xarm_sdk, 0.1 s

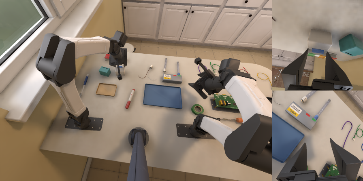R 324 -299 103, 49 7 -87, 66 -68 32, 75. L 435 153 61, 54 4 -84, -7 100 1, 56. Camera -92 5 630, 52 4 -85, 7 -100 0
right.set_servo_cartesian([324.5, -299.2, 103.4, 159.9, -22.6, 51.9])
right.set_gripper_position(850)
left.set_servo_cartesian([434.6, 152.9, 61.1, 179.4, 32.5, -176.6])
left.set_gripper_position(634)

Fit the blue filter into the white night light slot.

left.set_servo_cartesian([431.3, 153.9, 70.6, 179.1, 32.1, -176.7])
